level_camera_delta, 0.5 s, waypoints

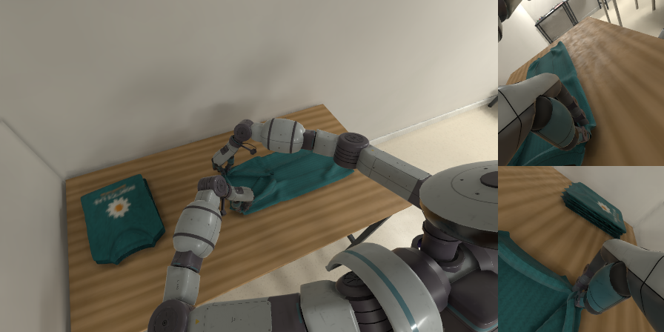R -91 1039 728, 0 100 1, -92 1 -40, 0, tips 21 46 154, 30 64 155, 6 62 154. L 3 1038 529, 0 100 1, -91 0 -41, 0, tips 21 -44 154, 29 -64 155, 7 -62 154. Base. Camera 1080, 2 81 59, 100 -3 0

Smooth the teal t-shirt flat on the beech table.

R494510498500500500500t505537484i499475488m501489494 L494510497500500500500t505462484i500523489m499511494 B500500500
